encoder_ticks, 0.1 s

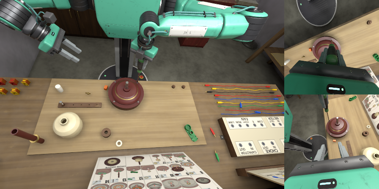R joints 79 76 -63 130 -57 69 -38, 413 -216 260, 0 67 -74, 100 1 1, 44. L joints 111 31 -97 126 106 -83 61, 404 68 210, 1 -1 -100, 54 84 0, 29. Torso joints 576. Base. Camera 848 -26 694, -49 16 -86, 6 99 15
2947,2913,1329,3525,1400,2838,1617,44,3306,2401,949,3486,3256,1108,2741,29,576,0,0,2048

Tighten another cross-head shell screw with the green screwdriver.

2947,2914,1329,3525,1400,2838,1617,44,3277,2398,975,3487,3240,1085,2418,0,576,0,0,2048
